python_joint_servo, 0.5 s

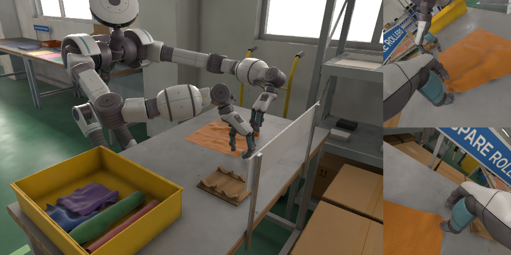R joints 102 20 -68 74 38 -79 57, 951 -30 887, -1 0 -100, 99 -13 -1, 48, tips 21 24 153, 30 92 155, 6 92 155. L joints 109 35 -74 57 110 -76 -67, 903 221 898, 0 0 -100, -11 99 0, 49, tips 21 -23 153, 30 -93 155, 6 -93 154. Torso joints 387. Base. Camera 1429 -954 1465, -57 71 -42, 78 63 1
right.servo_j([1.785, 0.352, -1.196, 1.298, 0.668, -1.372, 0.997])
right.gripper.move(0.048)
right.move_thumb(0.021, 0.024, 0.153)
right.move_index(0.030, 0.092, 0.155)
right.move_middle(0.006, 0.092, 0.155)
left.servo_j([1.897, 0.616, -1.287, 1.001, 1.926, -1.328, -1.162])
left.gripper.move(0.049)
left.move_thumb(0.021, -0.023, 0.153)
left.move_index(0.030, -0.093, 0.155)
left.move_middle(0.006, -0.093, 0.154)
torso.move(0.387)
base.move(0.000, 0.000, 0.000)

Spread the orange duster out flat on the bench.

right.servo_j([1.820, 0.416, -1.175, 1.426, 0.726, -1.438, 0.975])
right.gripper.move(0.050)
right.move_thumb(0.021, 0.023, 0.153)
right.move_index(0.029, 0.093, 0.155)
right.move_middle(0.006, 0.093, 0.155)
left.servo_j([1.938, 0.774, -1.327, 1.271, 1.834, -1.155, -0.736])
left.gripper.move(0.050)
